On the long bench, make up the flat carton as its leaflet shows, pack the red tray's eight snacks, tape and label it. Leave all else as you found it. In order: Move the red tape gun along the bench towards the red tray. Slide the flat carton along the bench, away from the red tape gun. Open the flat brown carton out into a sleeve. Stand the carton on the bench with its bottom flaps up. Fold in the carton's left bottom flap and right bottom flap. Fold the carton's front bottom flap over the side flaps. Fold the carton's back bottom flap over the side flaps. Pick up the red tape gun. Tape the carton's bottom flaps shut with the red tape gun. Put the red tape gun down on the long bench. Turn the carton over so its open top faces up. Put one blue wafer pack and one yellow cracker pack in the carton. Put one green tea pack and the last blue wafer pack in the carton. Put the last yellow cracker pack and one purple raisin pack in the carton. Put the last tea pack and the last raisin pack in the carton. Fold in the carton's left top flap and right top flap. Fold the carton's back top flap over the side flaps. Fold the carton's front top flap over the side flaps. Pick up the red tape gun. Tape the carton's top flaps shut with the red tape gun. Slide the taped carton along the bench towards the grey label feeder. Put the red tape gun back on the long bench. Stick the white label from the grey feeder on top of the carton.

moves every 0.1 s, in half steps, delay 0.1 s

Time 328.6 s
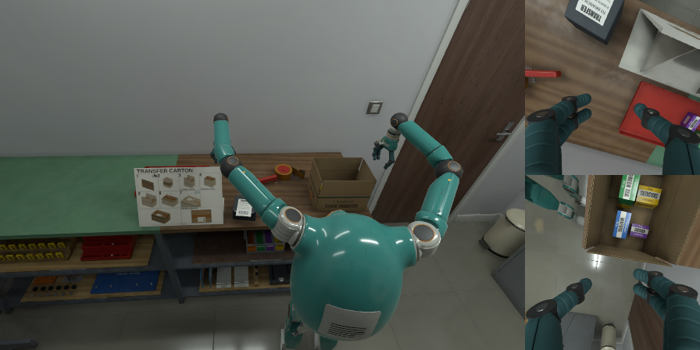C541 R659714522500600500470500595058t500462646i512537647m488537647e692675457 L456730536500600500407500464059t500539646i512463647m488463647e476685465

B494517495
B494519495
B493521495
B493523495
B492525494
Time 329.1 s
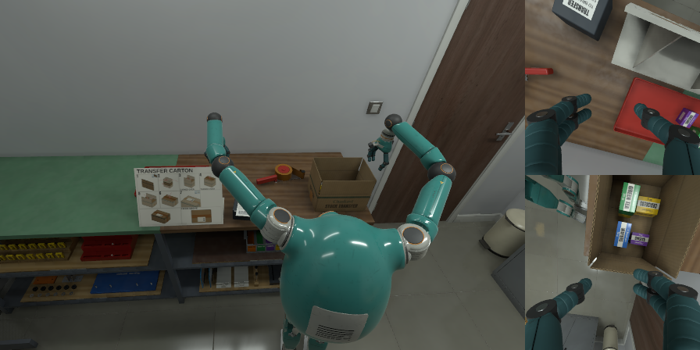C541 R650714518500600500471500596058t500462646i512537647m488537647e682675453 L448730536500600500406500465059t500539646i512463647m488463647e467685465

B491526494
B491528493
B491530493
B490531493
B490532492
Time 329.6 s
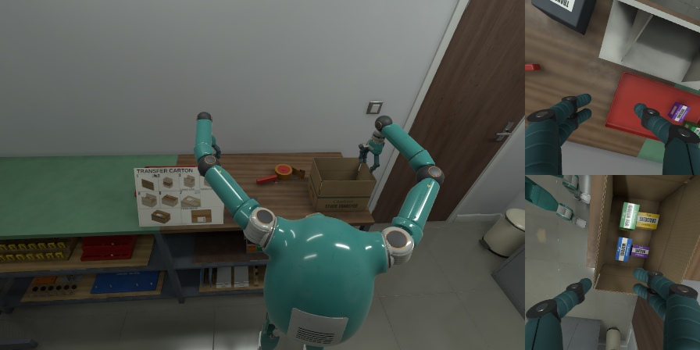C541 R638714514500600500474500597058t500462646i512537647m488537647e668675448 L436730537500600500405500468059t500539646i512463647m488463647e453685465

B489534492
B489535492
B489535491
B488536491
B488537491
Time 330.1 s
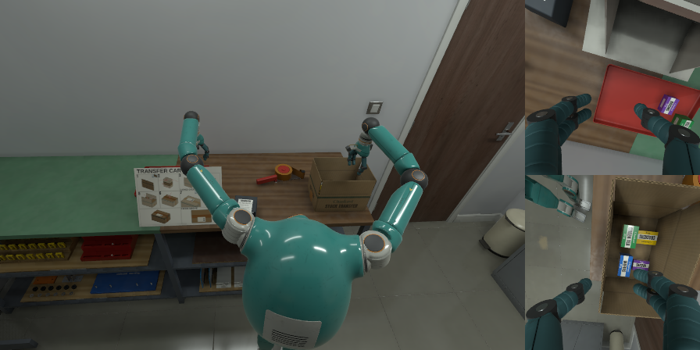C541 R621714508500600500477500597058t500462646i512537647m488537647e650675442 L421730538500600500404500471059t500539646i512463647m488463647e436685466

B488538491
B487539490
B487539490
B488540491
B488540491
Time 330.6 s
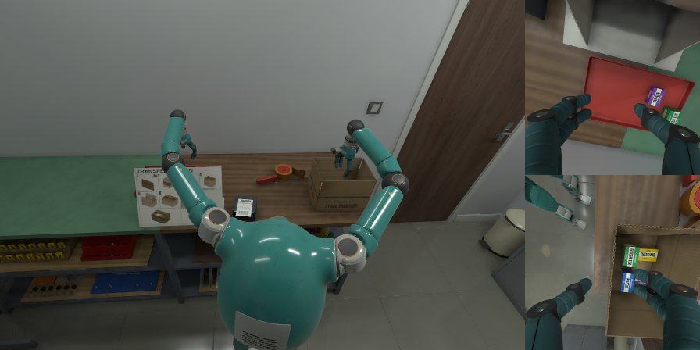C541 R603714503500600500481500598058t500462646i512537647m488537647e630675435 L404730540500600500403500474059t500539646i512463647m488463647e416685467

B487540490
B487540490
B487539491
B487539491
B488539491
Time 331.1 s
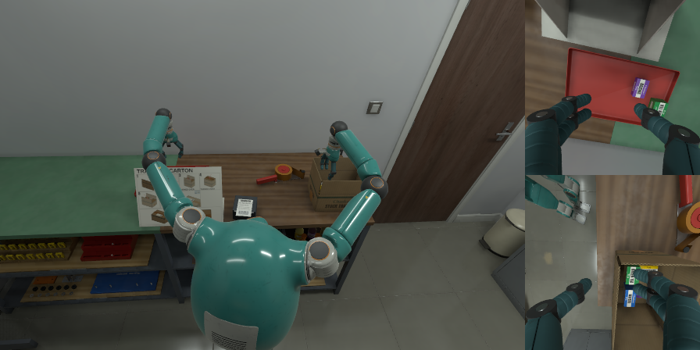C541 R584714498500600500484500599058t500462646i512537647m488537647e609675430 L386730543500600500402500478059t500539646i512463647m488463647e396685469

B488538491
B488537491
B489536491
B489536491
B489535491
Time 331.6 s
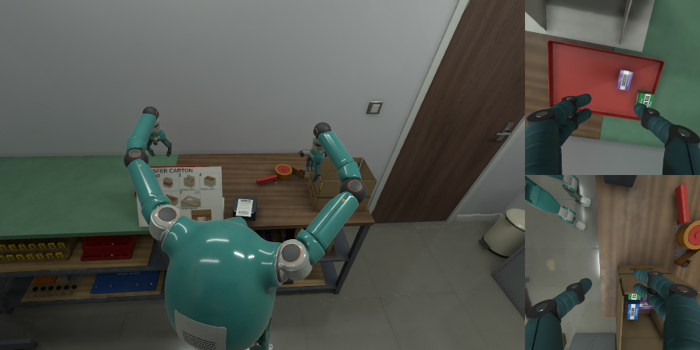C541 R567714494500600500488500599058t500462646i512537647m488537647e588675425 L370730546500600500402500481059t500539646i512463647m488463647e377685472

B489534492
B489532492
B490531493
B491529493
B491528493
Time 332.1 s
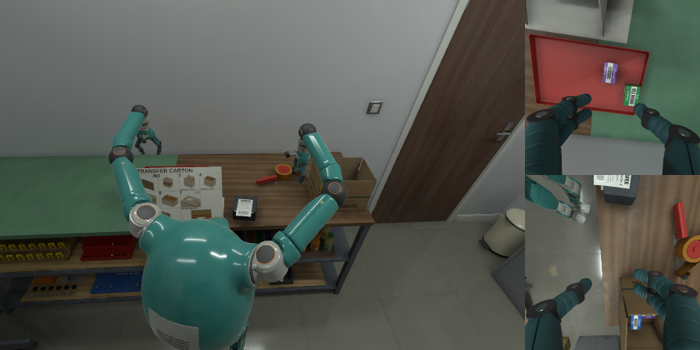C541 R551714491500600500491500600058t500462646i512537647m488537647e570675422 L356730549500600500401500484059t500539646i512463647m488463647e361685475

B491526494
B492524494
B493523494
B493521495
B494519496
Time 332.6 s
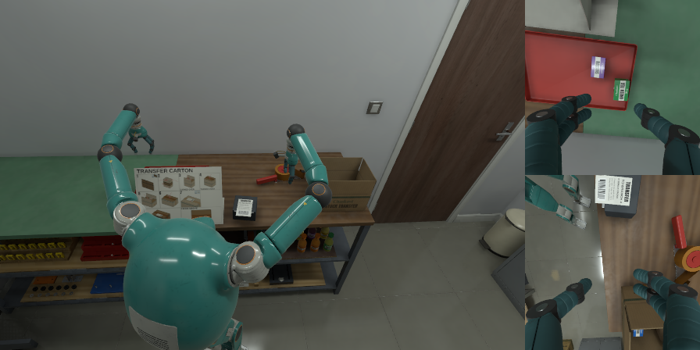C541 R539714489500600500493500600058t500462646i512537647m488537647e556675419 L346730552500600500401500487059t500539646i512463647m488463647e348685478

B495517496
B495515496
B496513497
B496511498
B497509498
